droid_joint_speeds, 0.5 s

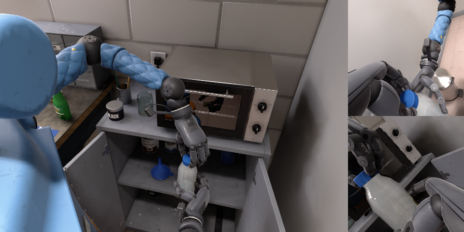R joints 14 13 -45 95 -145 14 -114, 460 91 910, 5 98 -19, 100 -6 -1, 55, tips 17 11 123, 27 82 124, 6 83 124, -16 83 121. L joints 103 40 -108 105 113 -43 -32, 462 88 1022, 1 0 -100, -9 100 0, 31, tips 17 -23 123, 26 -70 124, 6 -71 124, -14 -66 121. Torso joints 406. Camera 154 -334 1574, 41 69 -60, 86 -52 0

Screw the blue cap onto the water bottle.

[0.00, 0.00, 0.00, 0.00, 0.00, 0.00, 0.00, 0.59, 0.000, 0.000, 0.000, 0.000, 0.000, 0.000, 0.000, 0.000, 0.000, 0.000, 0.000, 0.000, -0.40, -0.50, 0.53, -0.90, 0.43, -1.39, -1.86, 0.83, 0.000, 0.000, 0.000, 0.000, 0.000, 0.000, 0.000, 0.000, 0.000, 0.000, 0.000, 0.000, 0.001]
